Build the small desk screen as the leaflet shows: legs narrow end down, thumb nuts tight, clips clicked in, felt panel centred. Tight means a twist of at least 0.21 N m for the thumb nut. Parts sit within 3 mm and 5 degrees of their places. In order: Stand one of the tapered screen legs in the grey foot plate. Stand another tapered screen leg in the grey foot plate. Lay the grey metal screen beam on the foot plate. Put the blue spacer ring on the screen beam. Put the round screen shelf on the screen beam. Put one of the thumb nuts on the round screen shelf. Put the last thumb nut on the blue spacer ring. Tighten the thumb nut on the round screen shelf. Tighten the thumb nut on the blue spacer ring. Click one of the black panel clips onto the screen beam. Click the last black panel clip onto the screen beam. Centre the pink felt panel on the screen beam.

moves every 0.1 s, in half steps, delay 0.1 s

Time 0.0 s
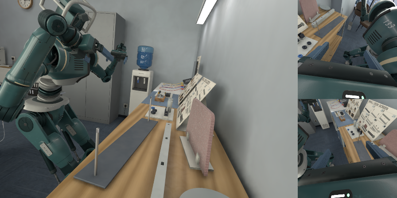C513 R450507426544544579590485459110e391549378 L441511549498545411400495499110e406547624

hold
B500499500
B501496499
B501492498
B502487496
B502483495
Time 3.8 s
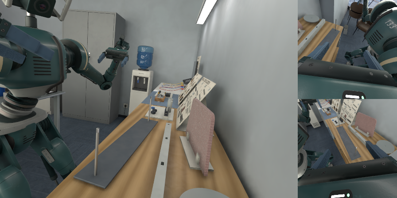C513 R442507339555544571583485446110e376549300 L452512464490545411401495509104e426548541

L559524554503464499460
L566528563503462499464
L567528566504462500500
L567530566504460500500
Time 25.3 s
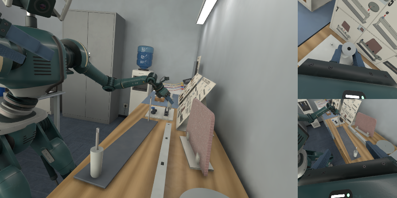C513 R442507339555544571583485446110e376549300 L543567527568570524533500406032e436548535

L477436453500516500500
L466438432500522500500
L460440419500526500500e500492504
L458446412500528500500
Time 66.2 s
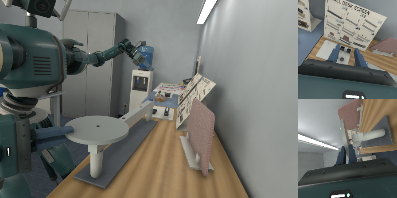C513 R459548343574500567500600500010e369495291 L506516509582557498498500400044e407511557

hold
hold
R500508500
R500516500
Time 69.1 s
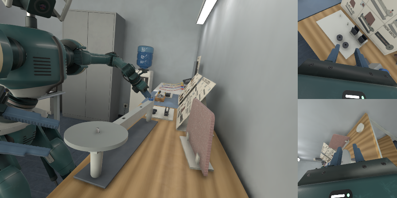C513 R467534311591529529500570429034e363466304 L505561502558573536552500415047e436508547

R509464476460514511500e465496515 L505524504
R504474482468512512500 L507516503
R503472486465512513500e447570472 L509514505
R499466485458516521500e463562473 L505512504
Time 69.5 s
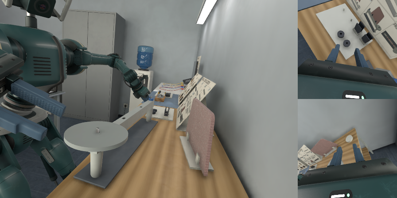C513 R470525305591542505486541410034e355465308 L506568503555574538558500418047e439509545

R496458475452522525500e495510496 L504506501
R492470482461518526500e515472512 L504504501
R493484489473512522500e518464515
R494494493484506513500e513476511
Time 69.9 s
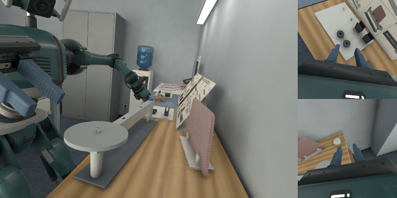C513 R469517302582554480471510405034e352469306 L507570503555574538557500418047e440509545

R497498497492502505500e508486507
hold
R500500500499500502500
hold
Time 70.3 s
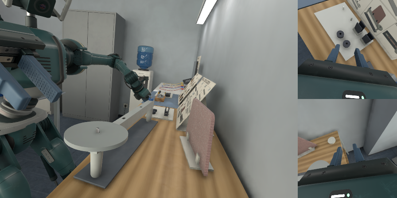C513 R468516301578557474468500405034e353466307 L507569503555574538557500418047e440509545

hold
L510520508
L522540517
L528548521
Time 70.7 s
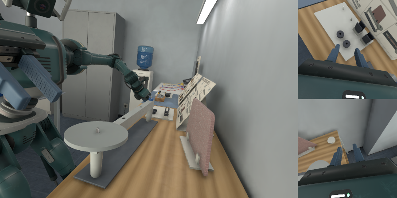C513 R468516301577558473468500405034e354465308 L508571504555574538557500418047e440510545

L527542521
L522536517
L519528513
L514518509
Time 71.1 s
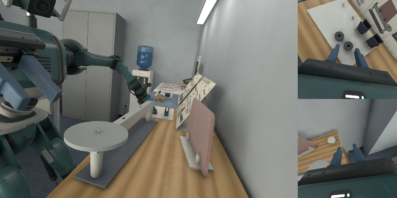C513 R468516301577558473468500405034e354465308 L513580508555574538557500418047e441512544

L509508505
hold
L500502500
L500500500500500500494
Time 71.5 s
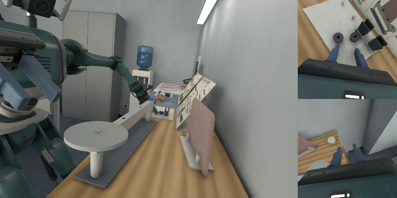C513 R468516301577558474468500405034e354465307 L515583509555574538557500418047e442513543

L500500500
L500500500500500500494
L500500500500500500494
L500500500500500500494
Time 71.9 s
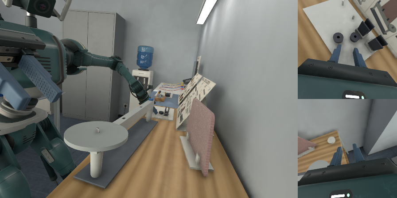C513 R468516301577558474468500405034e354465307 L515583509555574538557500418038e442513543

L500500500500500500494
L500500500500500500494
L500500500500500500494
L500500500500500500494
